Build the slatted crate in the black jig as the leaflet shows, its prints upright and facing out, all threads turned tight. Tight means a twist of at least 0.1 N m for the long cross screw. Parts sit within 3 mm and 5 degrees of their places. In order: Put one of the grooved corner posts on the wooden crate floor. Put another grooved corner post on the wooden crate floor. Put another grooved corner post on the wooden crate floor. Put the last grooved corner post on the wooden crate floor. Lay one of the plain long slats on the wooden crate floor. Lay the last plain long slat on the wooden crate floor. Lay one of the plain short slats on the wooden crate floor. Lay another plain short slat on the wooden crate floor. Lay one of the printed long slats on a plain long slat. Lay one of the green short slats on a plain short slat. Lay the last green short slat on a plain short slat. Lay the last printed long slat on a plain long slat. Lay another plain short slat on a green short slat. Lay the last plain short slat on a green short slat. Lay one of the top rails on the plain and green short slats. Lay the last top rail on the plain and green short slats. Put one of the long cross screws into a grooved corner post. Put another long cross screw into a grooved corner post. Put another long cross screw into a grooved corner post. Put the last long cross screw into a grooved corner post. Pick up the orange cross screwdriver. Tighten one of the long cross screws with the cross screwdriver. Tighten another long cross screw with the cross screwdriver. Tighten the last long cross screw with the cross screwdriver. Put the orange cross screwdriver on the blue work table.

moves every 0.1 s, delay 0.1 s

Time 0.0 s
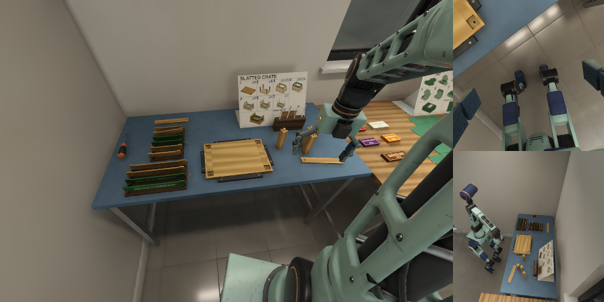C548 R575610345500600500598500480138e545502272 E512548

hold
B504498505
B514494518
B527490535
B539486550
B548483560
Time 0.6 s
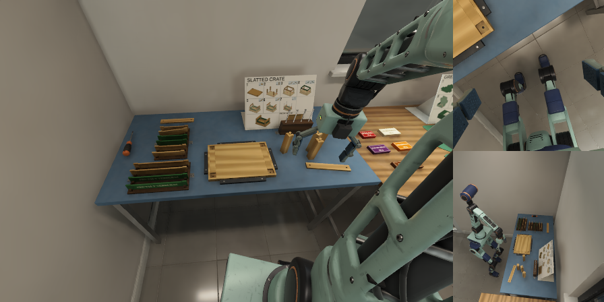C548 R575610345500600500598500480138e545502270 E512548

B552482565
B551482565
B546484559
B538487549
B525491533
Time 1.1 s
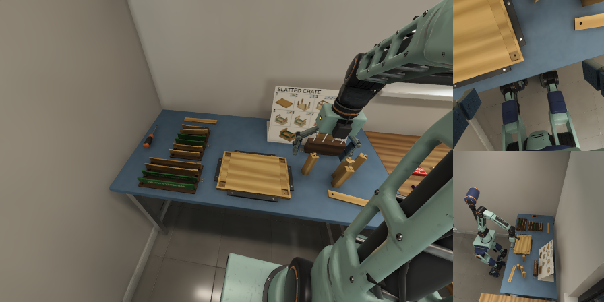C548 R575610345500600500598500480138e544502270 E512548

B511496515
hold
hold
hold
hold
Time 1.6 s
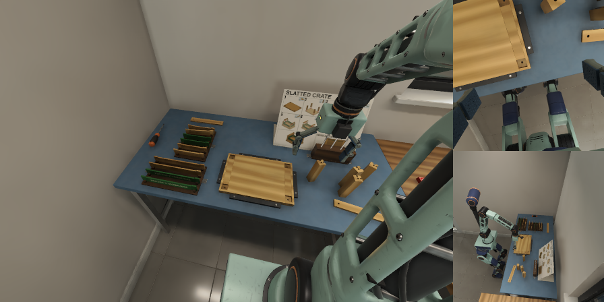C548 R575610345500600500598500480138e545502272 E512548

hold
R509504500
R521508500
R535514500500499500500
R545518499
R550520499500499500500
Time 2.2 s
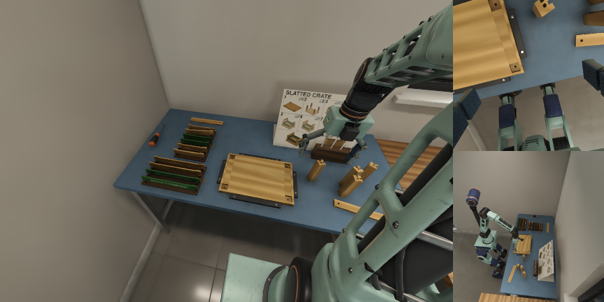C548 R584613345500600500598500481138e548503276 E512548

R551520500500498500460
R551520499501498499460
R551520499501498499460
R550520499500499499460
R547519500500499499460
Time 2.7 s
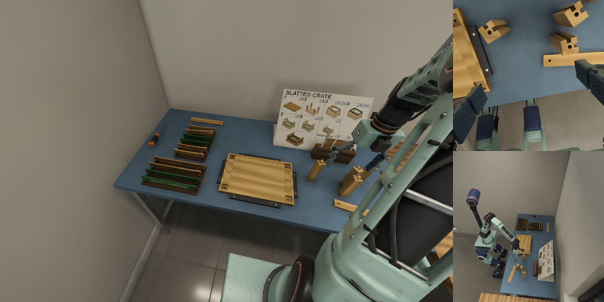C548 R611624345500600500599500484118e562510288 E512548

R536514500501499499460
R525509499501500499469
R512505500
hold
hold
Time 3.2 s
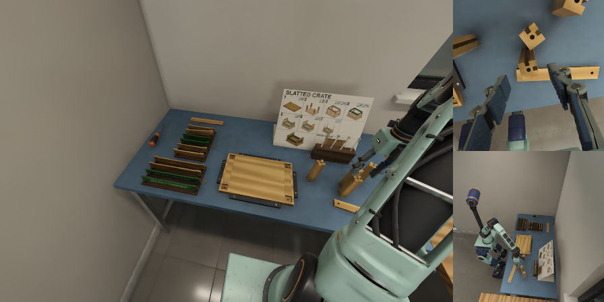C548 R628631345500600500599500485058e572517294 E512548

hold
R500509500
R500519500
R499529500
R500532500
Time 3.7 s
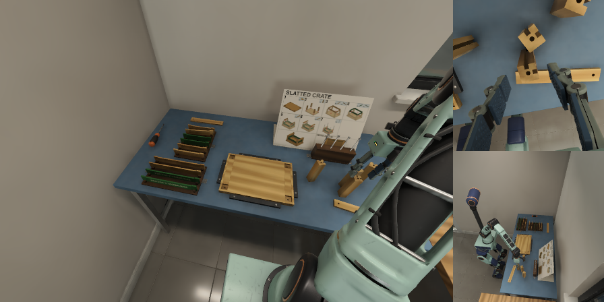C548 R628635345500600500599500485058e573518295 E512548

R500530500
R500522500
R499512500
hold
hold
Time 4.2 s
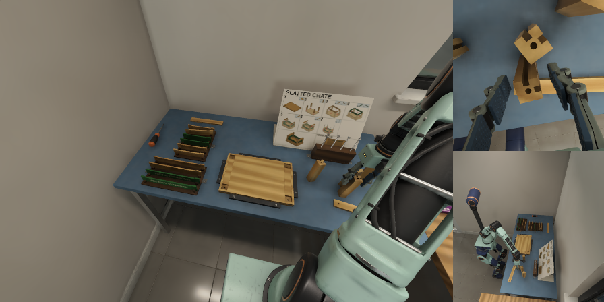C548 R628648345500600500599500485058e577523299 E512548

R500499500500500500460
R500500500500500500460
R500500500500500500460
R500500500500500500460
R500500500500500500469
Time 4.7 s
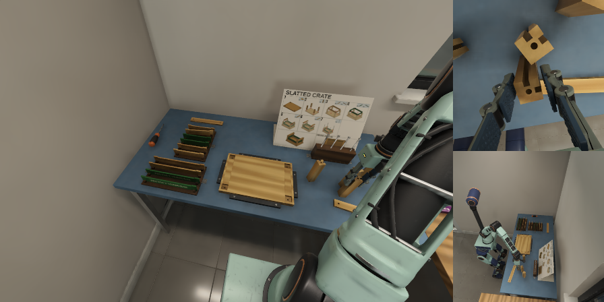C548 R628648345500600500599500485031e577523299 E512548

hold
hold
hold
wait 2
R500491500
R500480500
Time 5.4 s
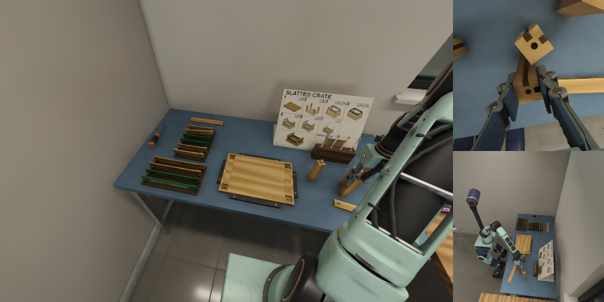C548 R628648345500600500599500485027e577523299 E512548

R500465500
R500455500
R500449500
R500447500
R500448501
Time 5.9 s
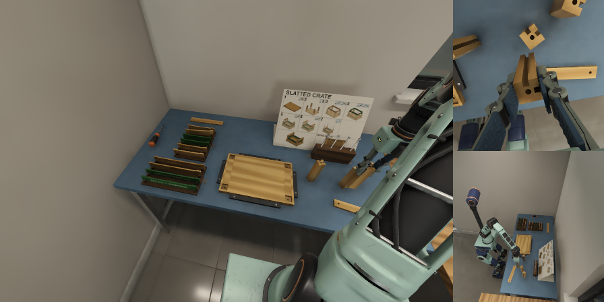C548 R628626345501600500599499485027e571516293 E512548

R498454500
R491467501
R481481502
R466496503
R453506503499500501500
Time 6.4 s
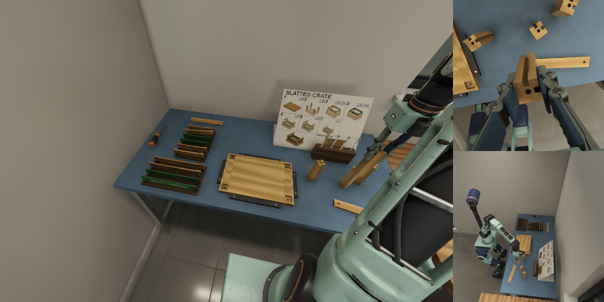C548 R622608345501600500599499485027e565511286 E512548

R448511503
R447513504499500502500
R448513503499501502500
R449513503499501502500
R448512504499501502500
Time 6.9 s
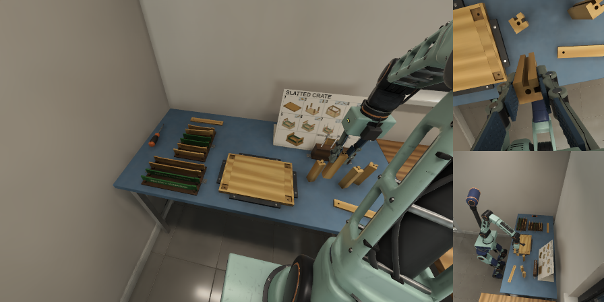C548 R594614347499600499599501484027e554506281 E512548

R447512504498501503500
R448513503
R448513503499501502500
R447512504499501502500
R447513504499501503500
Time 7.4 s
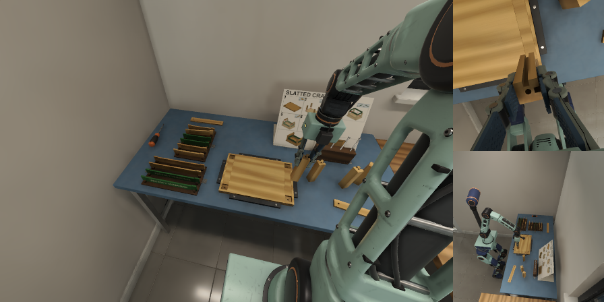C548 R565621349496600496598503483027e547504280 E512548

R448513504499501503500
R448512503
R447513503499501502500
R448513504499501502500
R448513504499501503500
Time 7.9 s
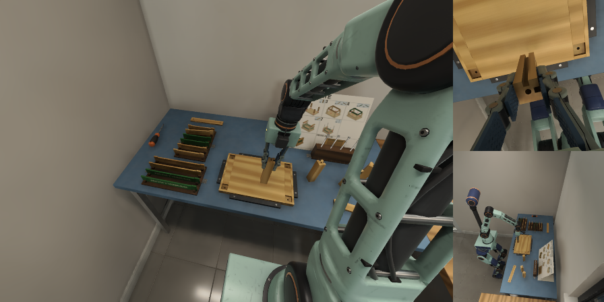C548 R537628351493600494598506481027e541505284 E512548

R448512504
R447513503499500502500
R448513504
R455513503
R464512502
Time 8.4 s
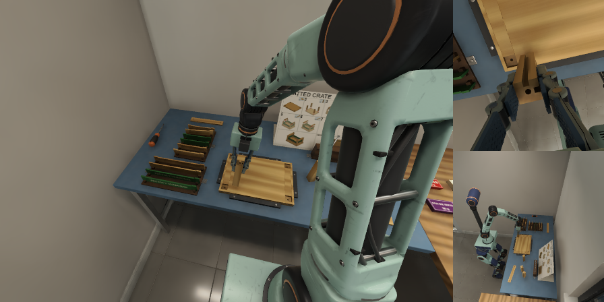C548 R509635353490599492598508480027e534509292 E512548

R476512501
R487510501500501501500
R495506501
hold
hold
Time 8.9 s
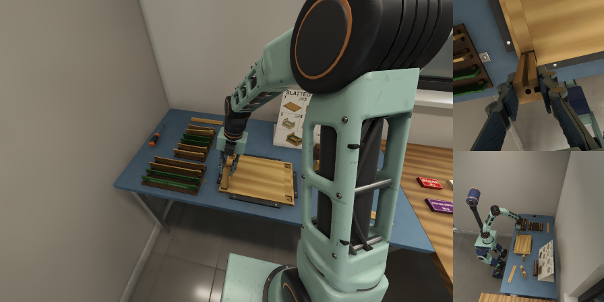C548 R499640353489599493597509479027e530512297 E512548

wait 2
R500504500
R499507500
R499507500
R500505500
R501503500
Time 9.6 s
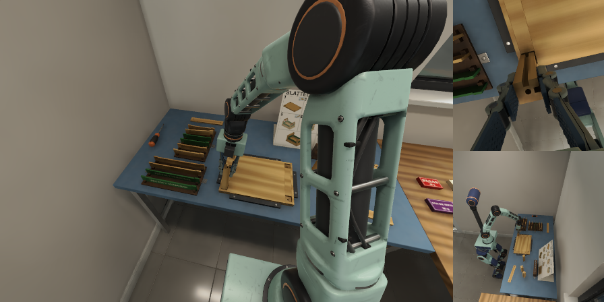C548 R499642353489599493597509479027e529513298 E512548

R502501501
R502500502
R502500501501500500500
R500500499502500497500
R498501498504500495500
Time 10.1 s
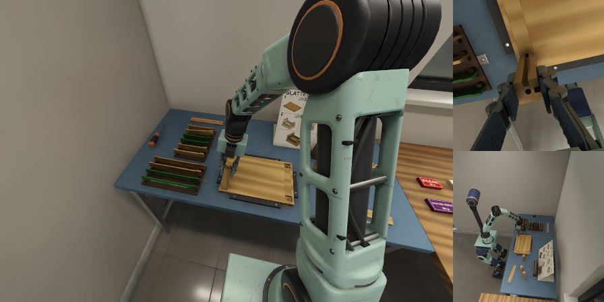C548 R500643353489599493597509479027e530513299 E512548

R496502496504500494500
R495503496504500494500
R495505497503500495500
R495506497502500496500
R497504498
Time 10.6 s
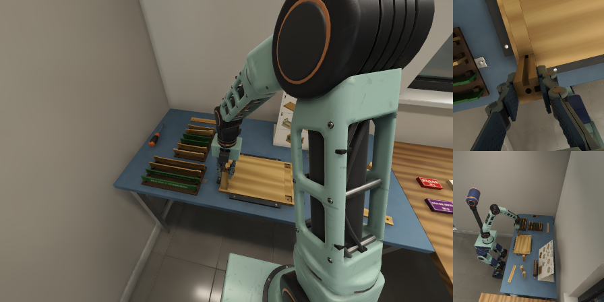C548 R498645352498600500598502480027e524512296 E512548

hold
hold
R500501500500500501519
hold
R499501500
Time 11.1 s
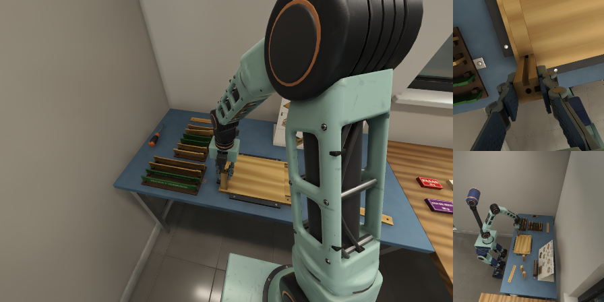C548 R497646351500600501598501480027e523512296 E512548

hold
hold
hold
R500498500
R500490500
R501479500500500500512
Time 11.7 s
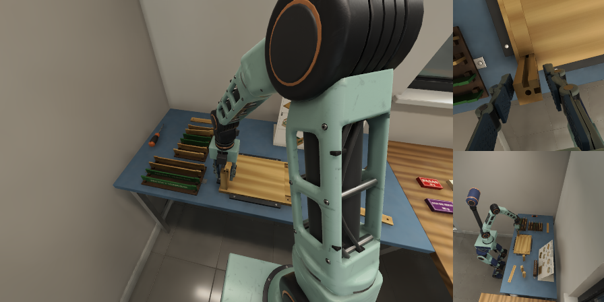C548 R497646351499600501598501480046e523512295 E512548

R505465500
R511456500499501500500
R524460501499503500500
R538469503500504500500
R549483503500505500500
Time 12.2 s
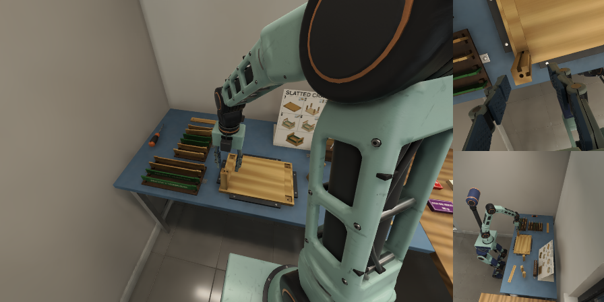C548 R502628352499600501598501478058e528506285 E512548

R553494503499506499500
R554500503499507499500
R554500503500508499500
R556500503500508500500
R555500503500508500500
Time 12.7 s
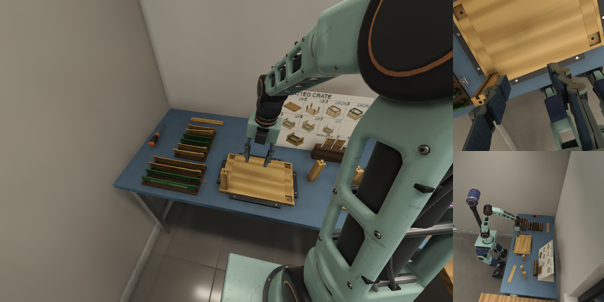C548 R530623353499600501594501466058e536504280 E512548

R554500503500508499500
R554500503500508499500
R554500503500507499500
R554500504500507499500
R554500503500508499500
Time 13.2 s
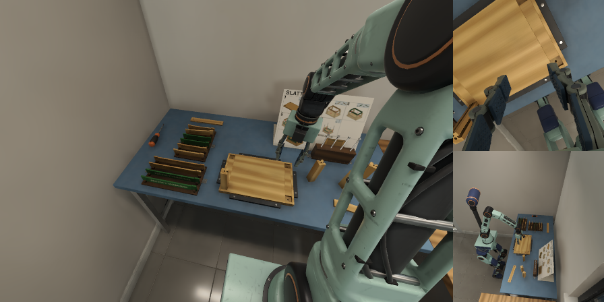C548 R560623355499600501588501453058e543505283 E512548

R555500503500508499500
R554501503500508499500
R554501503500508499500
R555501503500508499500
R555501503500508499500
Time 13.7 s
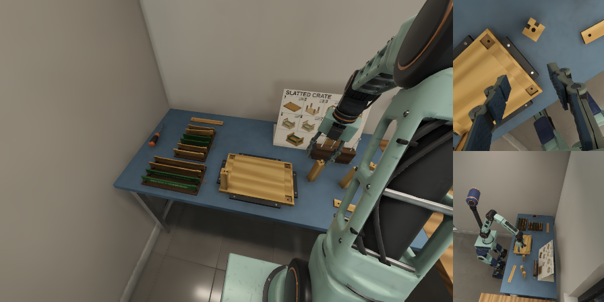C548 R589623357500600500580500441058e552509291 E512548

R554501503500508499500
R555501504501507499500
R555502504501507500500
R553503503500507500500
R554504503500506499500
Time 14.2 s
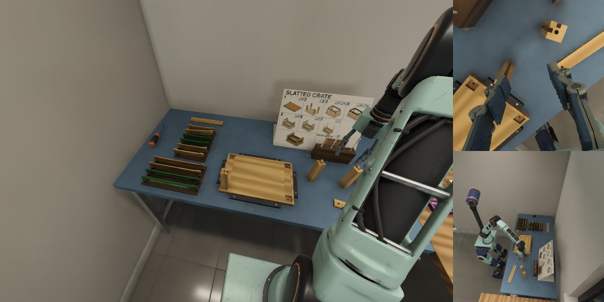C548 R619624359500600500571500430058e565518300 E512548

R554506503501505499500
R553508503501504499500
R549510503501503499500
R536512502
R521512501500501499500
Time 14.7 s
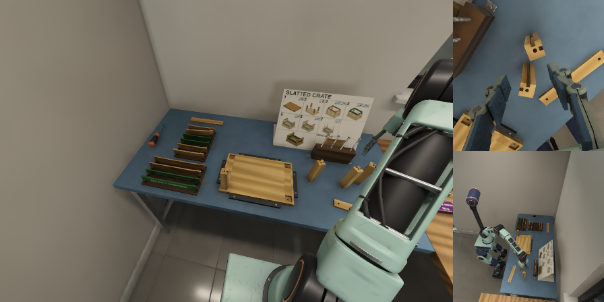C548 R647627361500600500565500424058e583534307 E512548

R509507501
hold
hold
hold
hold
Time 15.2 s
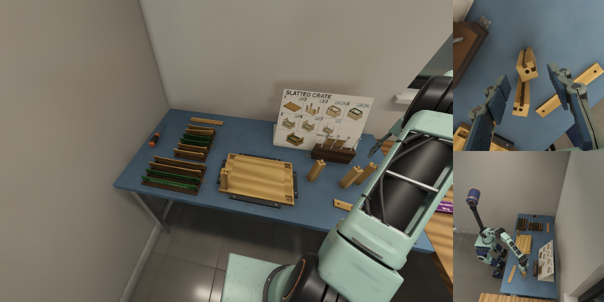C548 R653631361500600500564500423058e587539308 E512548

R499505500500498500500
R499510500500495500500
R499519501500492500500
R500525501500492500500
R500528500500494500500
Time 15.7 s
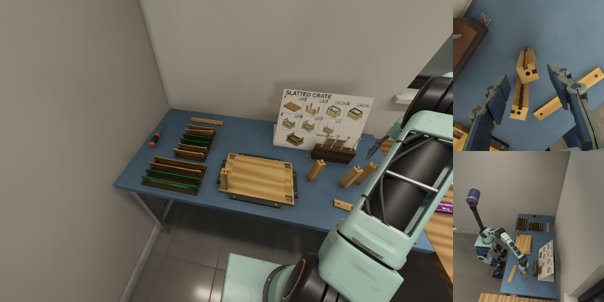C548 R653635361500600500569500428058e587539308 E512548

R500527500
R500521500
R500516500
R500508500
hold
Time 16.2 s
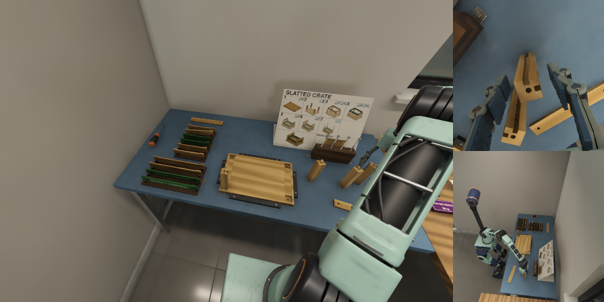C548 R653647361500600500573500431058e590544310 E512548

hold
R500499500500500500460
R500500500500500500460
R500500500500500500460
R500500500500500500460
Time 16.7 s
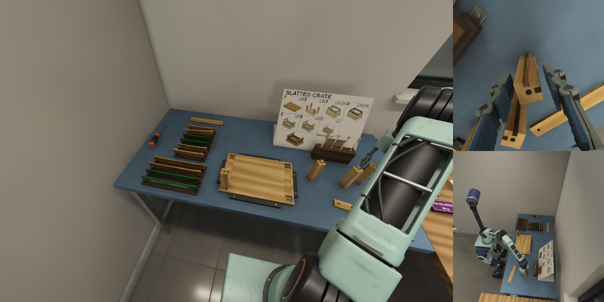C548 R653648361500600500573500431039e590544310 E512548

R500500500500500500467
hold
hold
hold
R500491500
R500480500
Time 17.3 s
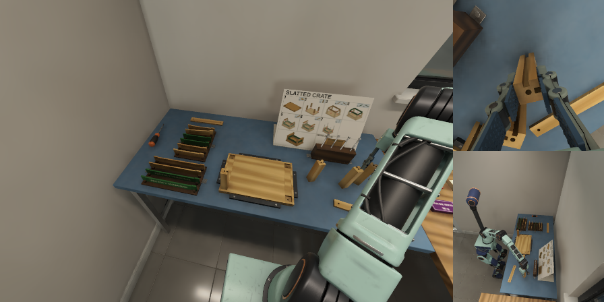C548 R653648361500600500573500431027e590544310 E512548

R500465500
R500455500
R500448500
R499447500500499501500
R497446499500496501500
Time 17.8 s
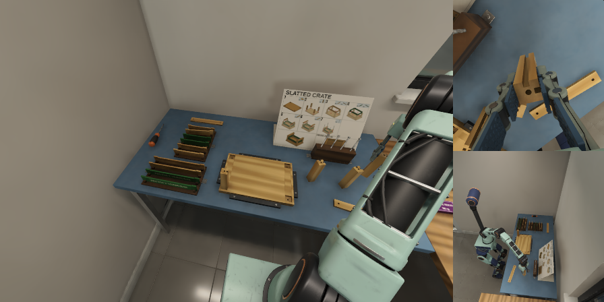C548 R653629361501600500573500431027e587537307 E512548

R493449498500492501500
R484458496500487501500
R473468494500482501500
R460483492499477501500
R452494489498473502500e470471484
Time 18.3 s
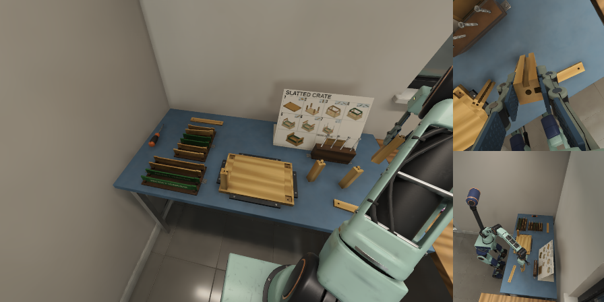C548 R646605359499600501584501447027e581527301 E512548

R448500488498469502500e469473482
R448500487498468502500
R447500487498467502500
R447499488498467502500
R448500488498467502500
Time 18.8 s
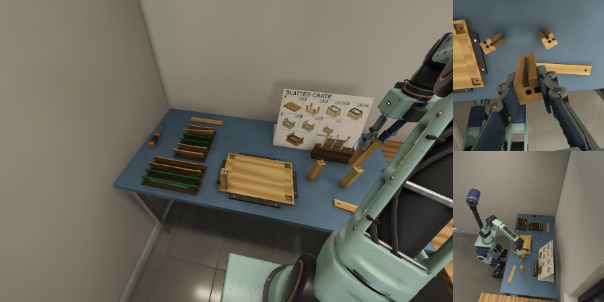C548 R618603353498600497600502501027e565512290 E512548

R448502488497467502500
R448505488497467502500
R448508488497468502500
R450513488498468501500
R452518488498467500500
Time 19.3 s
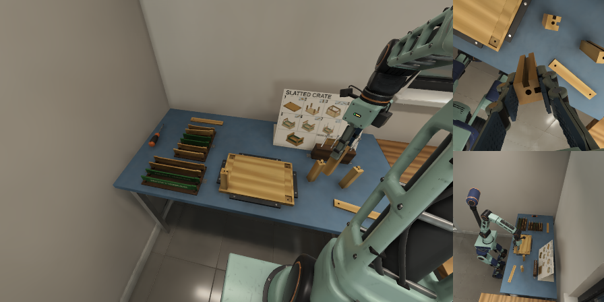C548 R590605346499600492580505559027e553505279 E512548

R456526490498468500500
R460534491498470500500
R469541493498474500500
R478545494499478500500
R486545496499485500500
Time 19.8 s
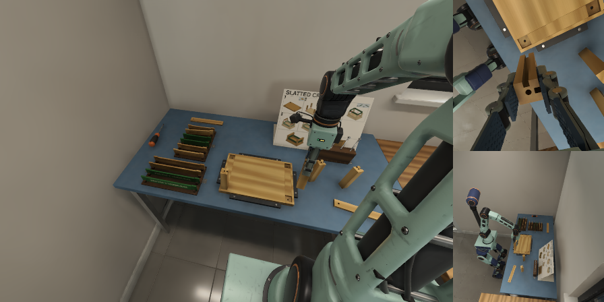C548 R568621341506599489535508593027e548503277 E512548

R492540498500492500500
R497529500500497500500
R500519500
R501509500
hold
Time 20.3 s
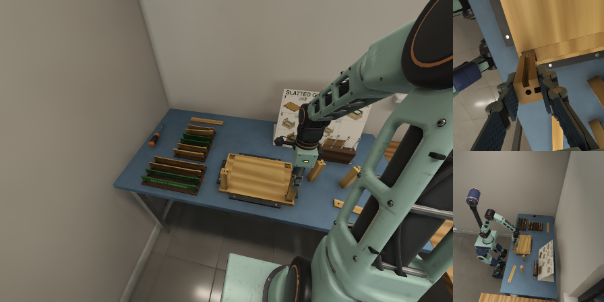C548 R564640340508599489520509597027e550507287 E512548

R500499500
hold
hold
hold
R499504500
R499507500
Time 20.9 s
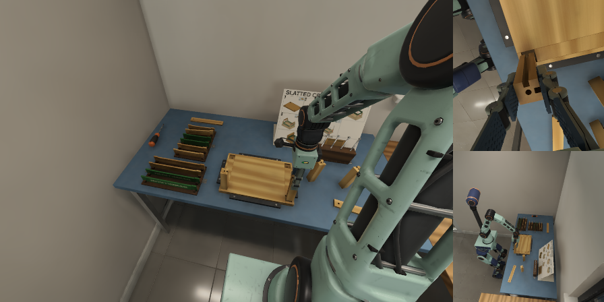C548 R564640340508599489521509597027e550507287 E512548

R499507500
R500504500
R499502501
hold
R499500502
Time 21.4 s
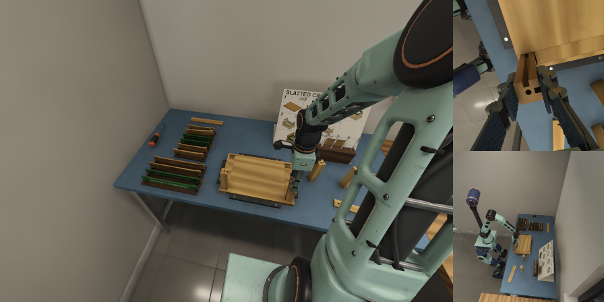C548 R563643340508599489521509597027e551508289 E512548

R499500502
R500501500503499502500
R502502497505499504500
R504502495507500505500
R504503494506500504500
